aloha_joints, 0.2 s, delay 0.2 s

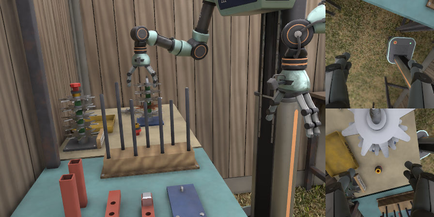R joints 3 17 109 16 -110 -143, 423 -319 228, 1 -4 -100, -85 53 -3, 113, tips 0 -66 145, 12 64 147, -12 64 147. L joints -53 69 131 39 -62 134, 203 363 188, 0 0 -100, 0 -100 0, 126, tips 0 75 145, 12 -74 147, -12 -74 147. Torso joints 932. Base. Camera 755 866 422, -33 -91 -25, -93 36 -5
[-0.932, 1.202, 2.292, 0.681, -1.089, 2.338, 1.00, 0.000, 0.075, 0.145, 0.012, -0.074, 0.147, -0.012, -0.074, 0.147, 0.047, 0.303, 1.901, 0.284, -1.924, -2.498, 0.89, 0.000, -0.066, 0.145, 0.012, 0.064, 0.147, -0.012, 0.064, 0.147, 0.932, 0.000, 0.000, 0.000]

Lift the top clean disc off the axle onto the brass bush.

[-0.930, 1.201, 2.292, 0.682, -1.091, 2.336, 1.00, 0.000, 0.075, 0.145, 0.012, -0.074, 0.147, -0.012, -0.074, 0.147, -0.101, 0.645, 2.001, 0.648, -1.816, -2.239, 0.90, 0.000, -0.065, 0.145, 0.012, 0.064, 0.147, -0.012, 0.064, 0.147, 0.932, 0.000, 0.000, 0.000]
